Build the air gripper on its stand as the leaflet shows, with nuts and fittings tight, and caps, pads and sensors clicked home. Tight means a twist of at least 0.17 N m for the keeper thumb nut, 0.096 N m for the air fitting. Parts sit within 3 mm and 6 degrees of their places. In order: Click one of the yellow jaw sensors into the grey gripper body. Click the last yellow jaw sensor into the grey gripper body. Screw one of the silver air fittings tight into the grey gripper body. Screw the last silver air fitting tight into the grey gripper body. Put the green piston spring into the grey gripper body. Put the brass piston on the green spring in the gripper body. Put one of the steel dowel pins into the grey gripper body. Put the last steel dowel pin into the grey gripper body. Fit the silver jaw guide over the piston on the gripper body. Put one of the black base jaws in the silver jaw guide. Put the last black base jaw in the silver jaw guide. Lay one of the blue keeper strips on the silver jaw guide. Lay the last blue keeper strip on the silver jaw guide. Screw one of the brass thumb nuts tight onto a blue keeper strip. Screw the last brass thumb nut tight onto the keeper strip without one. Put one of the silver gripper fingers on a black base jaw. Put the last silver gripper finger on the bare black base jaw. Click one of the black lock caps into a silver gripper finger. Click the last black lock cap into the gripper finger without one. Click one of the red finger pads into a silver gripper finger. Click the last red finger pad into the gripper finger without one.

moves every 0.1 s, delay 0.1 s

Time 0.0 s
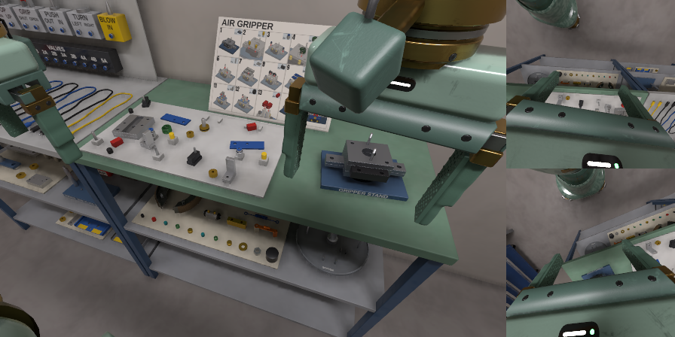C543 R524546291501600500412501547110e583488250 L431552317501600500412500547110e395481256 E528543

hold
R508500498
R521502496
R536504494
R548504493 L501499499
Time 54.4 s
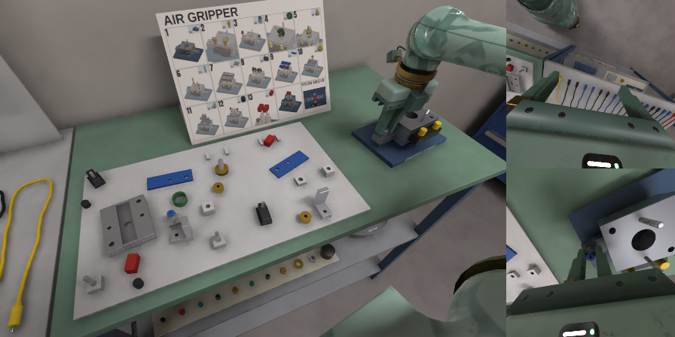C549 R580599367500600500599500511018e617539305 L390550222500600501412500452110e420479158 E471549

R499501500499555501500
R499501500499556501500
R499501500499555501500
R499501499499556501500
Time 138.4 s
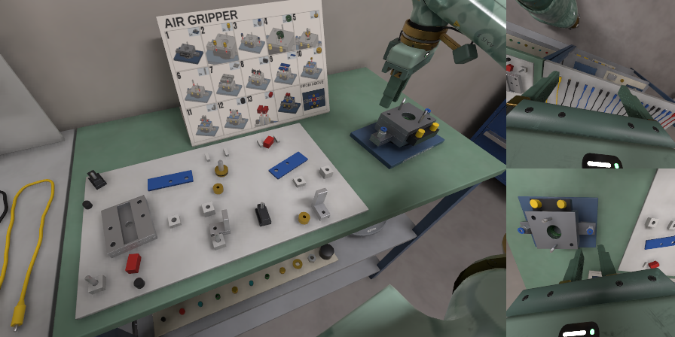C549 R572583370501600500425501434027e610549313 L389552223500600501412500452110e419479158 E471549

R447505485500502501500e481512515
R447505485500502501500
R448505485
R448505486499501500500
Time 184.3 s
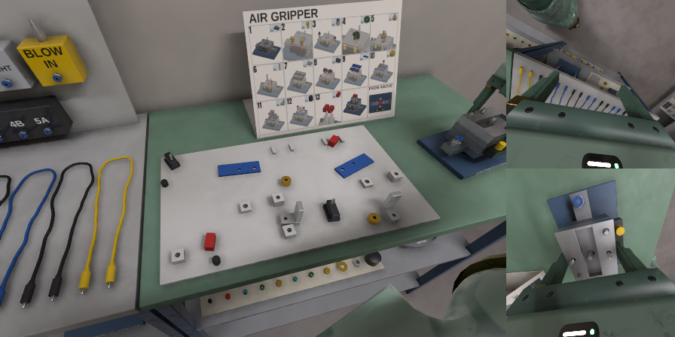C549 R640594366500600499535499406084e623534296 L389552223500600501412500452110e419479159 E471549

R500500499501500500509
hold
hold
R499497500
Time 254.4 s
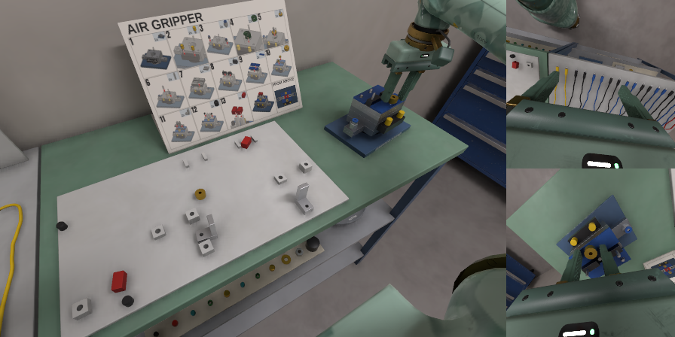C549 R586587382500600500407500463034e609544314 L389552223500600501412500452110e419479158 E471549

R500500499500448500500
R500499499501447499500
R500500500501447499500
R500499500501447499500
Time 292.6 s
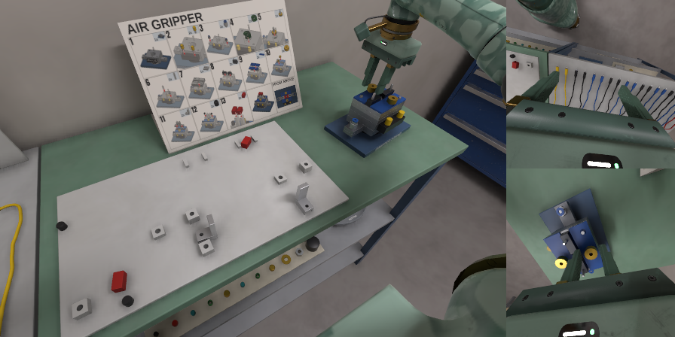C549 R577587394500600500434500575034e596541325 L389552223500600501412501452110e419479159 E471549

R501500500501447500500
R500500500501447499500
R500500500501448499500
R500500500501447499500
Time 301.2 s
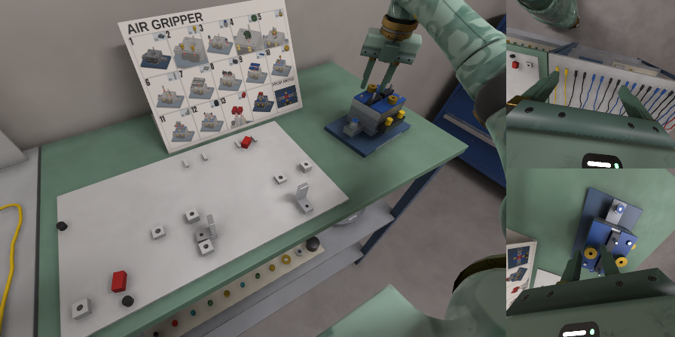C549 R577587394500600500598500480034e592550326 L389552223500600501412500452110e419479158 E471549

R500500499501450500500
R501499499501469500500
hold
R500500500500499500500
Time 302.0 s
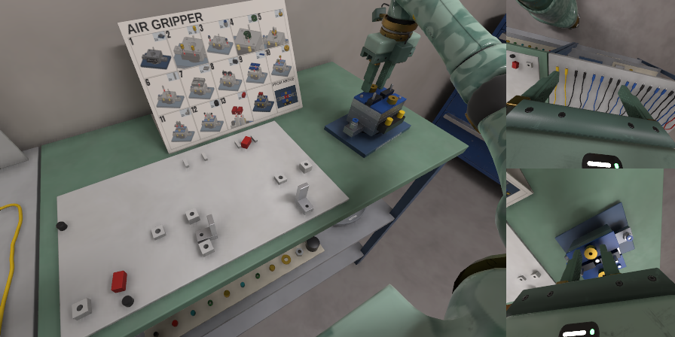C549 R577587394500600500593500537034e592551326 L389552223500600501412500452110e419479158 E471549

hold
hold
hold
R500499500500512500500
R500499500499533500500
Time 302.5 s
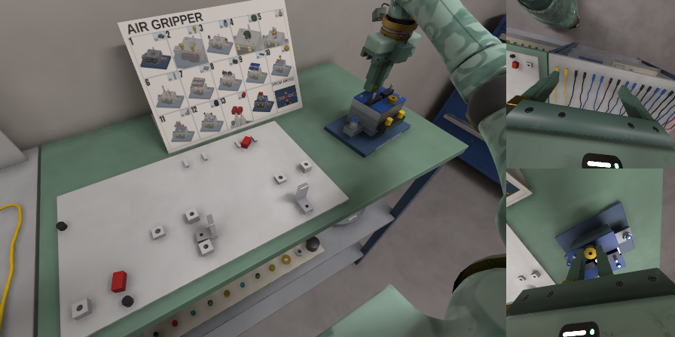C549 R577587394500600500594500535021e592551326 L389552223500600501412500452110e419479158 E471549

R500499500499547501500
R500499500499552501500
R500498500499552501500
R500498500499553501500
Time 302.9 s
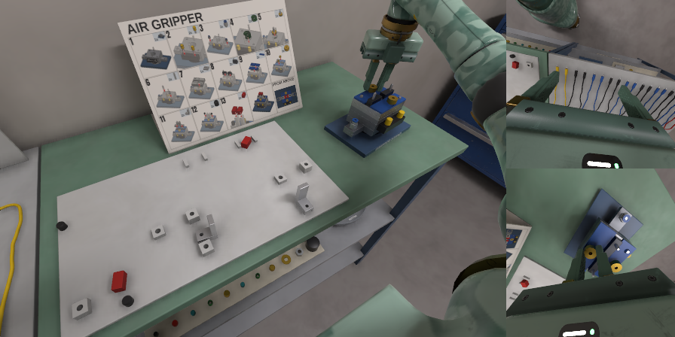C549 R577587394500600500595500468021e593549326 L389552223500600501412500452110e419479159 E471549

R500498500499553500500
R500498500499553500500
R500498500499553500500
R500498500499553500500
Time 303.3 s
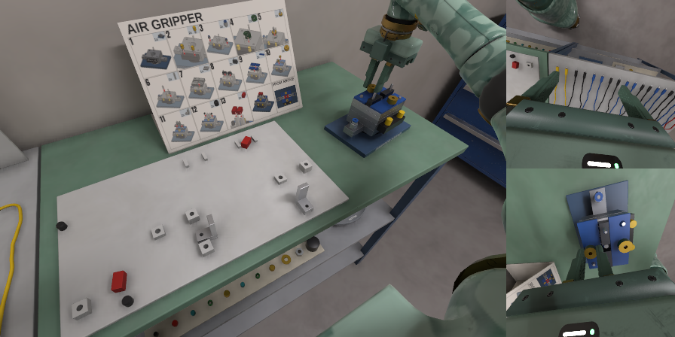C549 R577587394500600500544500410021e594547326 L389552223500600501412500452110e419479158 E471549

R500498499499553501500
R500498499499553501500
R500498499499552500500
R500498499499553500500
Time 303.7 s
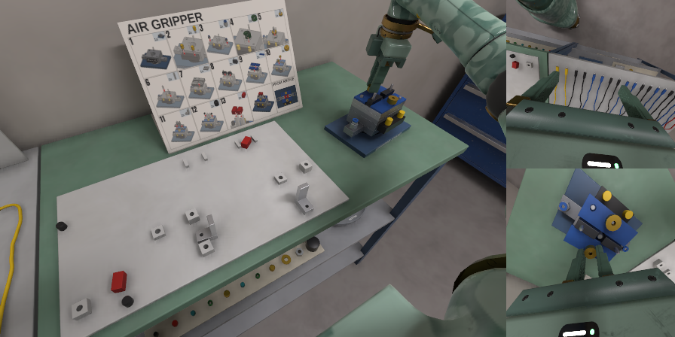C549 R577587394500600500468500405021e595545325 L389552223500600501412500452110e419479158 E471549

R500498499499553501500
R500498499499553501500
R500498499499553501500
R500498499499553501500
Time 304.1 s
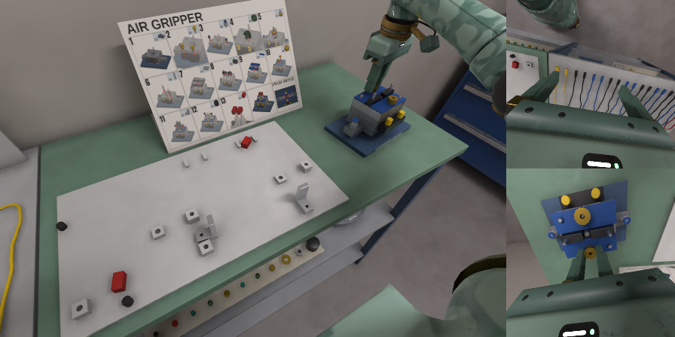C549 R577587394501600501406501465021e595543325 L389552223500600501412500452110e419479158 E471549

R500498499499552501500
R500498499499552501500
R500498499499553501500
R499498499499553502500
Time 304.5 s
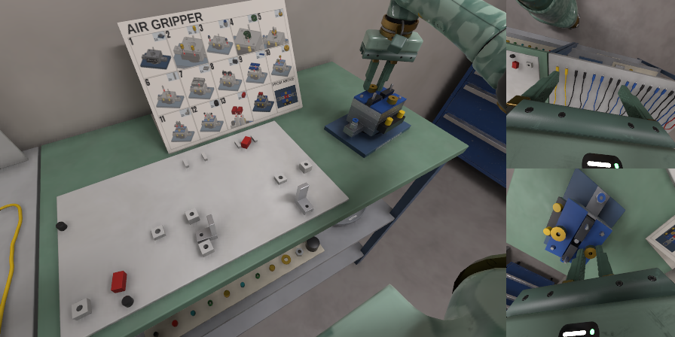C549 R577587394501600500405501532021e596542325 L389552223500600501412500452110e419479158 E471549

R499498499499553502500
R499498499499553501500
R499498499499541501500
R499498499500520501500
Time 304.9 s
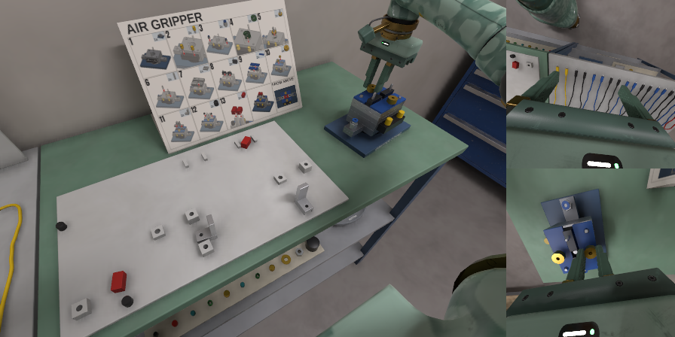C549 R577587394500600500454500589021e596541325 L389552223500600501412500452110e418479158 E471549

R499498499500505500513
hold
hold
hold
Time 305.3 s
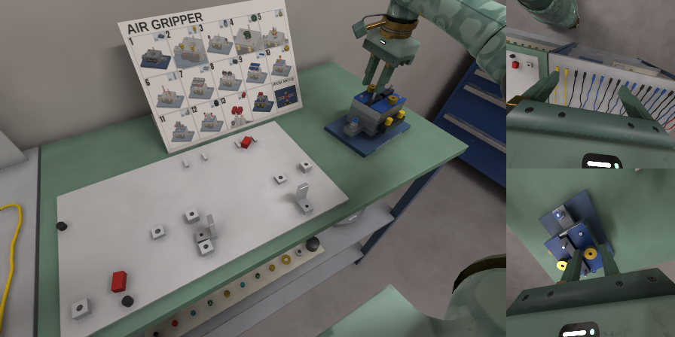C549 R577587394500600500463500593034e596540325 L389552223500600501412500452110e419479159 E471549

R501500500500488500500
R501500500501468500500
R500500499501453500500
R501500499501447499500
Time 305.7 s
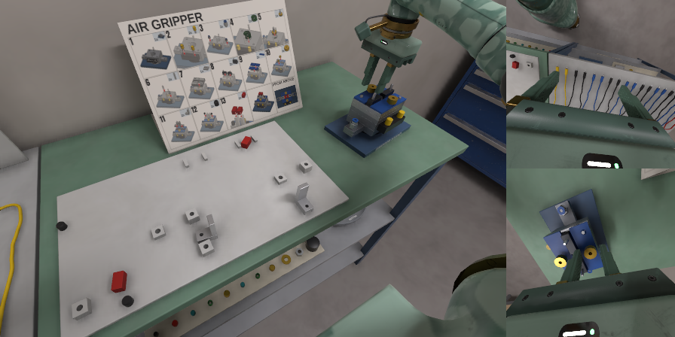C549 R577587394500600500437500577034e596541325 L389552223500600501412500452110e419479158 E471549

R500500500501447499500e499501501
R500500500501447500500
R500499500501447500500
R500500499501447499500
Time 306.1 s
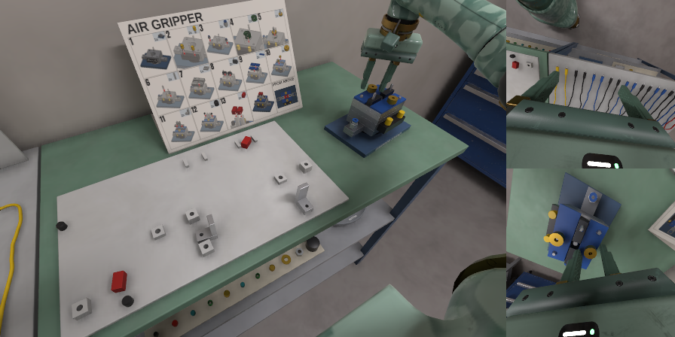C549 R577587394500600500400500510034e596542325 L389552223500600501412500452110e419479158 E471549

R500500499501447499500
R500499500501447499500
R500499500501447499500
R500500500501447499500
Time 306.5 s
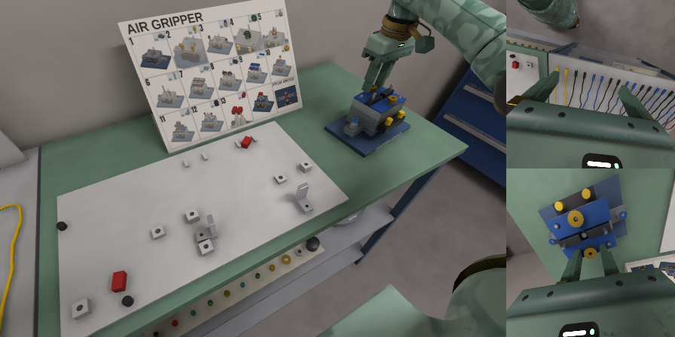C549 R577587394500600500423500436034e595544325 L389552223500600501412500452110e419479158 E471549

R500500499500448500500
R500500499500448500500
R500499500501447499500
R500500500502447499500
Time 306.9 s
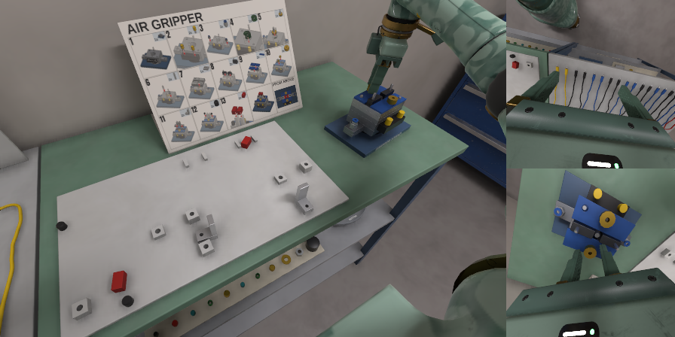C549 R577587394500600499491499400034e594546326 L389552223500600501412500452110e419479158 E471549

R500500500501448500500
R500500499501448500500
R500499499501447500500
R501499499501447499500
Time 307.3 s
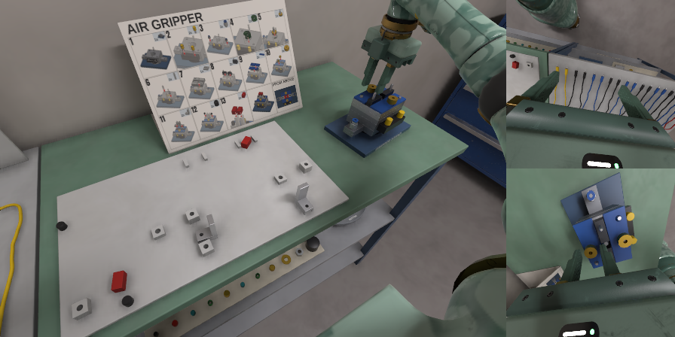C549 R577587394500600500563500423034e593548326 L389552223500600501412500452110e419479158 E471549

R501500500501447499500
R500500500501447500500e499502500
R500500500501448500500
R500499500501447500500
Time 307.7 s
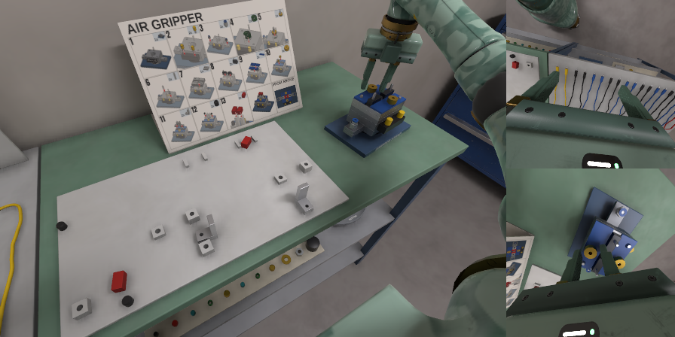C549 R577587394500600500600500491034e593550326 L389552223500600501412500452110e419479158 E471549

R500500500501459500500
R500500499501479500500
hold
hold
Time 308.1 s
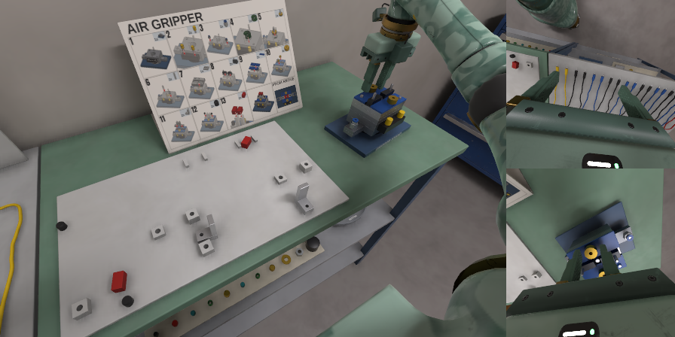C549 R577587394500600500593500538034e592551326 L389552223500600501412500452110e419479158 E471549

hold
hold
R501499500
R501498500500500500466
hold
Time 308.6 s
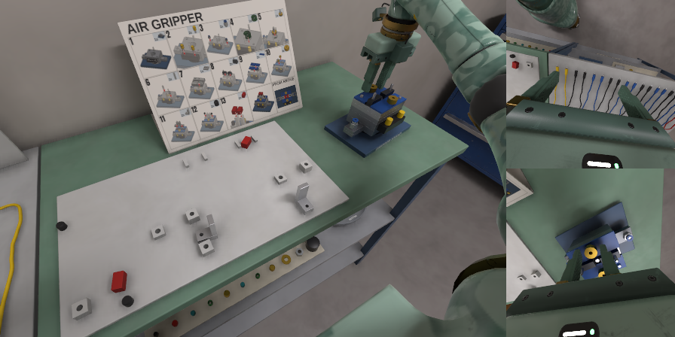C549 R577587394500600500593500537023e592551326 L389552223500600501412500452110e419479158 E471549

hold
hold
R500500500500504500500
R500499500500522500500
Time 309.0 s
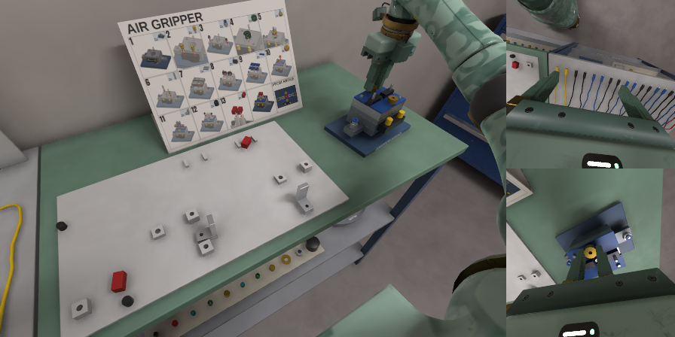C549 R577587394500600500595500531021e592551326 L389552223500600501412500452110e419479159 E471549

R500499500499542500500
R500499500499551500500
R500499500499553500500
R500499500499553501500
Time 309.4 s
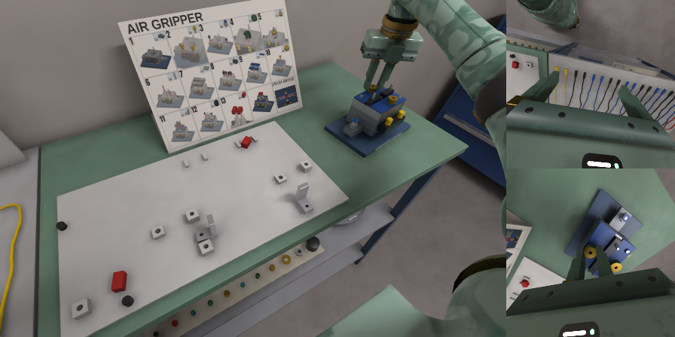C549 R577587394500600500595500468021e593549326 L389552223500600501412500452110e419479158 E471549

R501499500499553501500
R501499500499552500500
R501499500499553500500
R501499500499553500500
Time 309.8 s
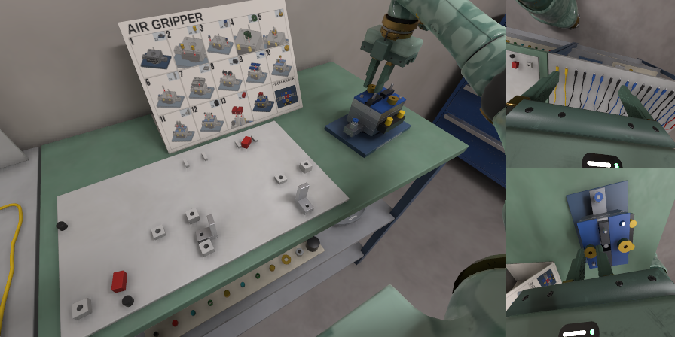C549 R577587394500600500544500410021e594547326 L389552223500600501412500452110e419479158 E471549

R501499500499553500500
R501499500499552500500
R501499500499553500500
R501499499499553500500
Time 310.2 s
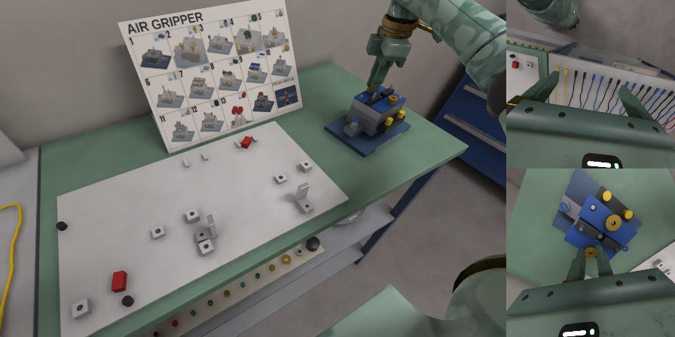C549 R577587394500600500468500405021e595545325 L389552223500600501412500452110e419479158 E471549

R501499499499553501500
R501499499499553501500
R501499499499553501500
R501499499498553501500
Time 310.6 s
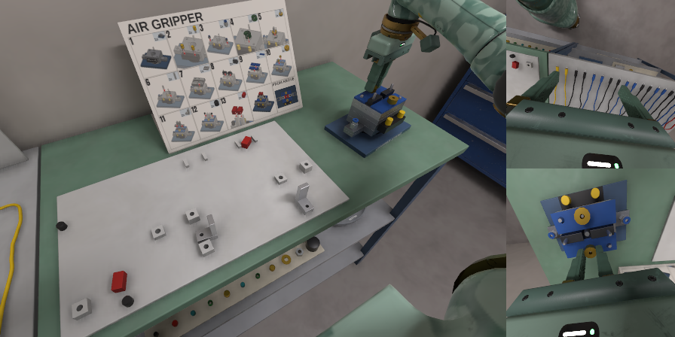C549 R577587394500600501410500456021e596543325 L389552223500600501412500452110e419479158 E471549

R500499499498552501500
R500499499499552500500
R500499499499553500500
R500499499499552501500
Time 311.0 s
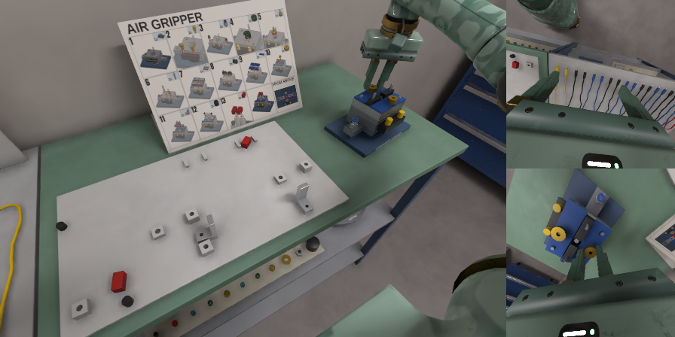C549 R577587394500600500405500532021e596542325 L389552223500600501412500452110e419479158 E471549

R500499499499553501500
R500499499499553501500
R500499499499549501500
R500499499500531500500
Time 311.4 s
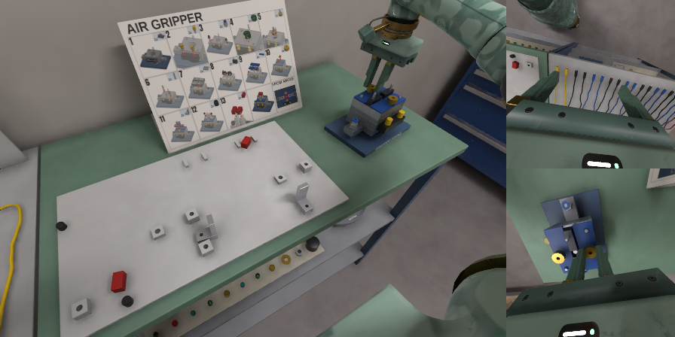C549 R577587394500600500454500589021e596540325 L389552223500600501412500452110e419479158 E471549

R500499499500511500513
hold
hold
R500499500500500500500
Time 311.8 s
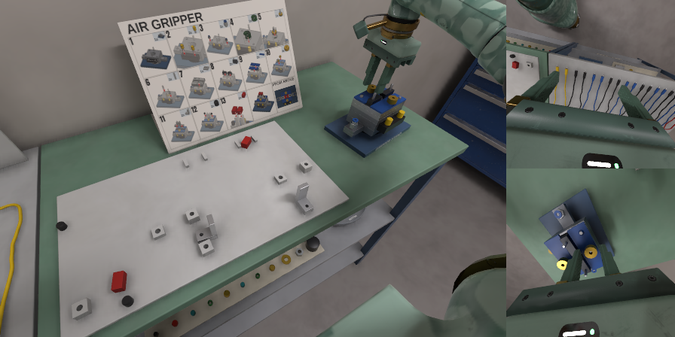C549 R577587394500600500463500593034e596540325 L389552223500600501412500452110e419479158 E471549

R500500500500497500500
R500500500500478500500
R500500499501458500500
R500499499501449500500
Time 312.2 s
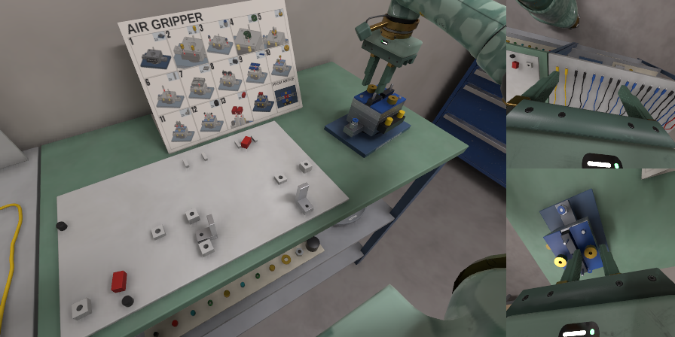C549 R577587394500600500436500577034e596541325 L389552223500600501412500452110e419479158 E471549

R501500500501448499500
R500500500501448499500
R500500500501447499500
R500499500501447500500e499501501
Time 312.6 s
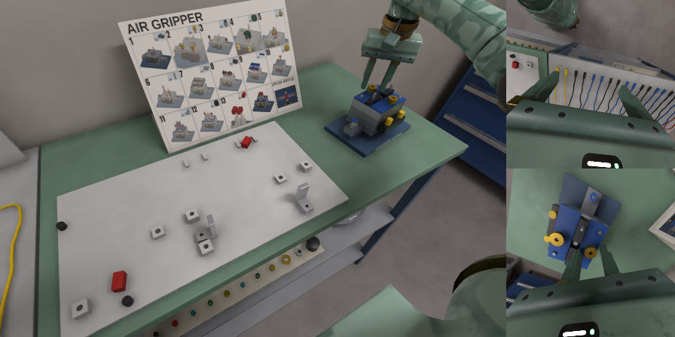C549 R577587394500600500401500510034e596543325 L389552223500600501412500452110e419479158 E471549

R500500499501447500500
R500499499501448499500
R500500500501447499500
R500500500501447499500
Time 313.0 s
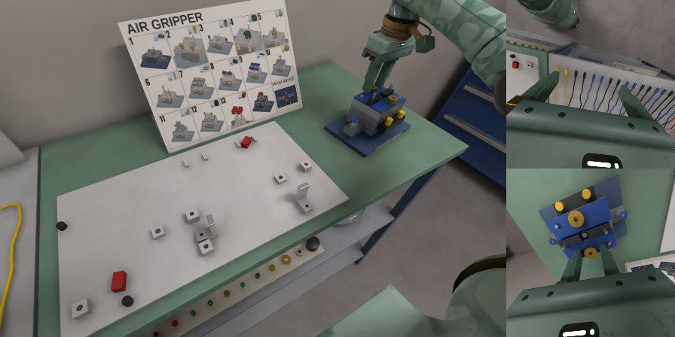C549 R577587394500600500430500429034e595544325 L389552223500600501412500452110e419479158 E471549

R500500500501448499500
R500499499501448499500
R500499499501448500500
R501500500501447500500
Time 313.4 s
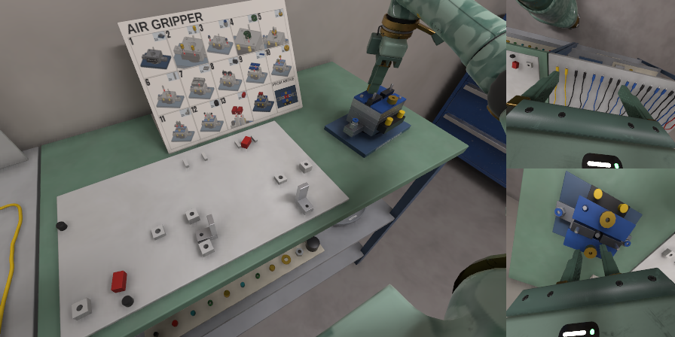C549 R577587394500600500490500401034e595546325 L389552223500600501412500452110e419479158 E471549

R501500500501447499500
R500500500501447499500
R499499499501447499500
R500499499501447500500
